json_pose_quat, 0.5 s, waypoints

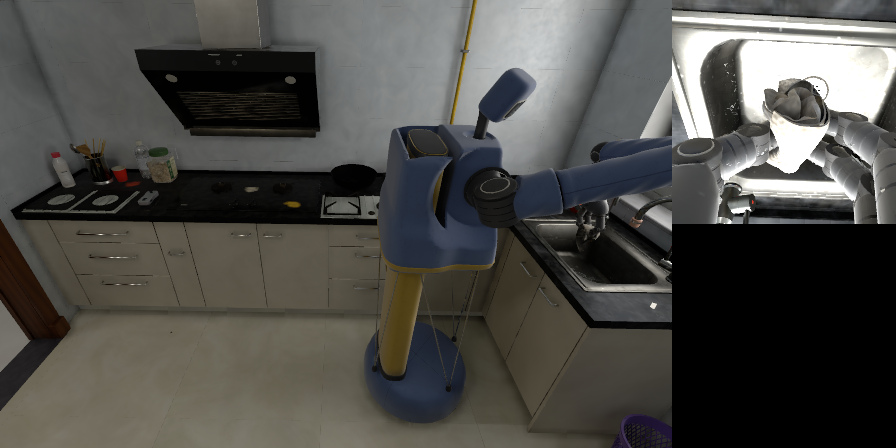R 651 63 988, 24 1 -97, -2 100 0, 18, tips 0 -11 176, 15 33 178, -15 27 178. Base. Camera -406 -1184 1754, -3 85 -53, 100 4 1
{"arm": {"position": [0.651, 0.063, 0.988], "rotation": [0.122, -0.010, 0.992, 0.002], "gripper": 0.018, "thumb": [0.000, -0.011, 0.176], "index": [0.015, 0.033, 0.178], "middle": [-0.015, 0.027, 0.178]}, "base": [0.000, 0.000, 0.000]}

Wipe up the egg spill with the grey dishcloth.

{"arm": {"position": [0.594, 0.001, 1.018], "rotation": [0.082, -0.003, 0.997, 0.000], "gripper": 0.003, "thumb": [0.000, -0.003, 0.173], "index": [0.015, 0.028, 0.177], "middle": [-0.015, 0.017, 0.176]}}
